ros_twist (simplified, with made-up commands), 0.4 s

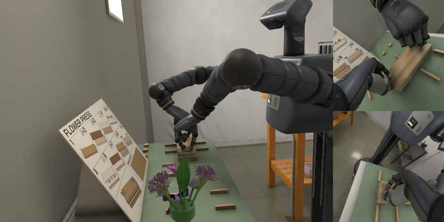R 475 -94 65, 0 -1 -100, -94 34 0, 7, tips 14 31 124, 16 63 125, 6 43 74, -10 40 66, -21 39 59. L 470 62 65, 0 1 -100, -94 33 0, 8, tips 15 -31 124, 15 -64 126, 6 -44 74, -10 -40 66, -21 -39 60. Base. Camera 486 1042 423, 5 -98 -21, -100 -3 -8

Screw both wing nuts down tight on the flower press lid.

right_twist: {linear: {x: 0.002, y: 0.000, z: 0.000}, angular: {x: -0.01, y: -0.01, z: -1.37}}
right_gripper: {position: 0.007}
right_thumb: {thumb_x: 0.004, thumb_y: 0.001, thumb_z: 0.000}
right_index: {index_x: 0.000, index_y: 0.000, index_z: 0.000}
right_middle: {middle_x: 0.000, middle_y: 0.000, middle_z: 0.000}
right_ring: {ring_x: 0.000, ring_y: 0.000, ring_z: 0.000}
right_little: {little_x: 0.000, little_y: 0.000, little_z: 0.000}
left_twist: {linear: {x: -0.002, y: 0.001, z: -0.002}, angular: {x: 0.00, y: 0.01, z: -1.39}}
left_gripper: {position: 0.007}
left_thumb: {thumb_x: 0.000, thumb_y: 0.000, thumb_z: 0.000}
left_index: {index_x: 0.000, index_y: 0.000, index_z: 0.000}
left_middle: {middle_x: 0.000, middle_y: 0.000, middle_z: 0.000}
left_ring: {ring_x: 0.000, ring_y: 0.000, ring_z: 0.000}
left_little: {little_x: 0.000, little_y: 0.000, little_z: 0.000}
cmd_vel: {linear: {x: 0.000, y: 0.000}, angular: {z: 0.000}}
